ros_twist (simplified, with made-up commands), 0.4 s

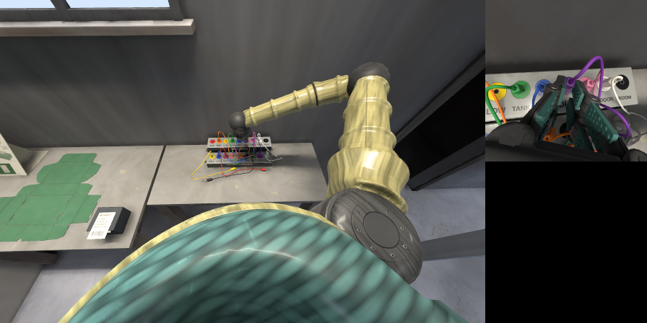R 690 -393 137, 31 -35 -88, -75 -66 0, 13. Base. Head -30 54. Camera 113 -38 835, 50 -29 -81, -51 -86 0

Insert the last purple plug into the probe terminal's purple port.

twist: {linear: {x: -0.001, y: 0.000, z: -0.020}, angular: {x: 0.00, y: 0.00, z: 0.00}}
gripper: {position: 0.000}
cmd_vel: {linear: {x: 0.000, y: 0.000}, angular: {z: 0.000}}
head: {pan: 0.00, tilt: 0.00}
